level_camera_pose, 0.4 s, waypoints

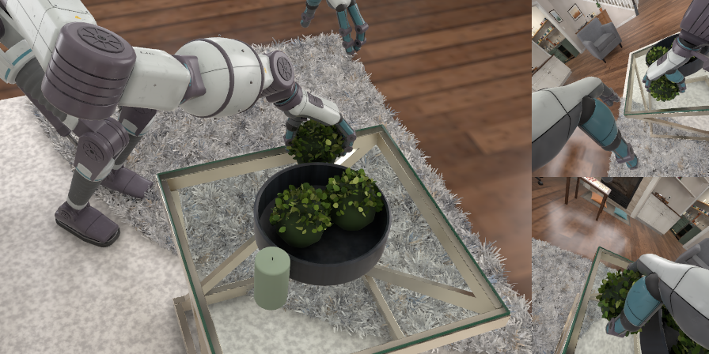R 138 1059 1110, 0 100 0, 100 0 6, 97, tips 21 2 153, 30 118 154, 6 120 155. L 168 897 1317, 0 100 0, -72 0 69, 119, tips 22 14 152, 30 -130 154, 6 -130 154. Camera 1692, 2 72 69, 100 -2 0
R535765527500600500600500506097t500500500i500500500m500500500 L542724579500600500428500569119t500500500i500500500m500500500

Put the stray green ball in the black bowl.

R535753527500600500600500506082t501527500i499481501m500490500
